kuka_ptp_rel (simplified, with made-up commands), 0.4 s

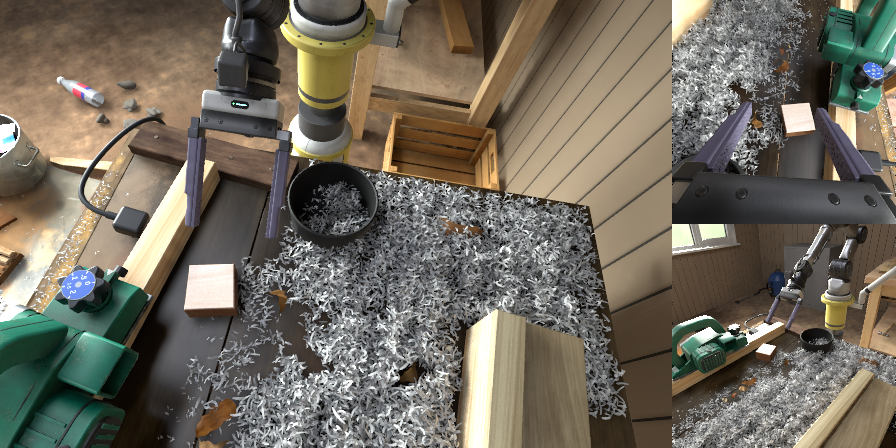R joints 8 -39 96 75 -80 -8 -106, 470 -35 920, 77 2 -64, 3 -100 0, 80. Camera 680 86 1320, -50 -1 -87, -15 99 8

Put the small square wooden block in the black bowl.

PTP_REL {A1 10.19, A2 20.85, A3 -10.37, A4 -0.17, A5 3.87, A6 -15.02, A7 -19.25}
